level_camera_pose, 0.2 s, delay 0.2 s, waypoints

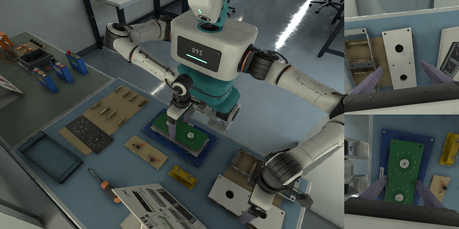R 37 697 513, -1 100 0, -59 0 -81, 100. L 268 688 198, 0 100 0, -55 0 -84, 128. Base. Camera 748, 0 76 65, 100 -1 0
R509674378499600500441500419100 L567672300500600500445500416128 B500500500

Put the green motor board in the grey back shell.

R509676378500600500441500419088 L567672300500600501445501417128
